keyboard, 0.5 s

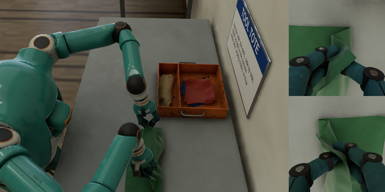R 8 939 530, 24 97 -2, -97 24 4, 0, tips 0 -1 144, 12 2 147, -12 1 146. L 27 943 757, 25 97 -2, 97 -25 -5, 0, tips 0 1 144, 12 -4 147, -12 -4 148. Base. Camera 1022, 0 71 70, 100 0 0

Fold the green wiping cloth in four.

R> a32 f27 l5 L> a24 f26 l5
